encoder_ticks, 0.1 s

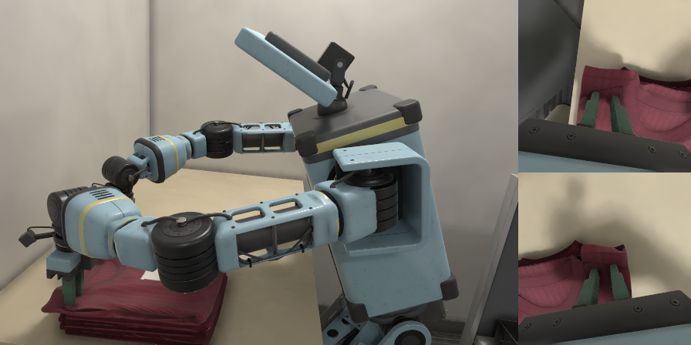R joints 109 1 -100 52 -91 76 -125, 619 -13 78, 9 0 -100, -5 -100 0, 20. L joints 101 27 -83 66 -102 84 35, 627 209 79, 5 -1 -100, -5 -100 0, 20. Torso joints 434. Base. Camera 261 904 617, -1 -95 -31, -100 -2 9
3292,2058,909,2634,1011,2917,622,20,3201,2359,1106,2801,886,3009,2452,20,434,0,0,2048

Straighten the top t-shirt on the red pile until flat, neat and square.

3288,2050,909,2613,1010,2914,610,20,3202,2352,1106,2788,886,3007,2445,20,434,0,0,2048
